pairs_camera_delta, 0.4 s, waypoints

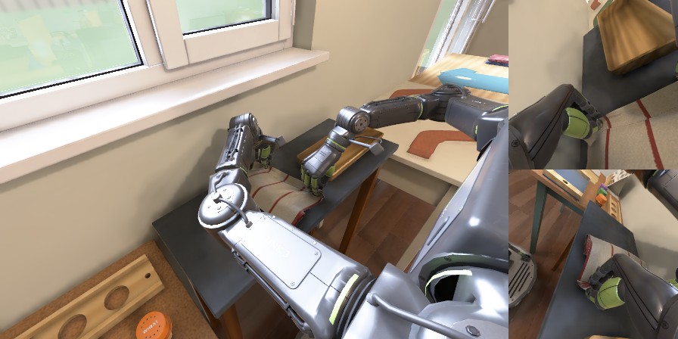R 189 62 697, 5 77 64, -87 35 -35, 0, tips 15 38 123, 21 52 125, 5 49 125, -12 47 122, -28 49 109. L 44 -22 806, 3 75 66, -51 58 -63, 0, tips 18 -35 125, 20 -49 125, 5 -44 124, -13 -47 122, -28 -49 110. Base. Camera 532, -4 -77 -64

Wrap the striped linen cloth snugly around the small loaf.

R: position x=+0 y=-1 z=+0 rotation rx=+0.0 ry=+0.4 rz=+0.2 thumb thumb_x=+1 thumb_y=+11 thumb_z=-3 index index_x=+0 index_y=-5 index_z=-2 middle middle_x=+0 middle_y=-1 middle_z=-1 ring ring_x=-1 ring_y=+4 ring_z=+1 little little_x=-1 little_y=+3 little_z=+1 | L: position x=-2 y=+0 z=-1 rotation rx=+0.3 ry=-0.5 rz=+0.5 thumb thumb_x=-1 thumb_y=-17 thumb_z=-7 index index_x=+0 index_y=+9 index_z=-4 middle middle_x=+0 middle_y=+0 middle_z=-1 ring ring_x=+0 ring_y=-2 ring_z=+0 little little_x=+0 little_y=+0 little_z=+0 | base forward=+0 left=+0 turn_left=+0.0
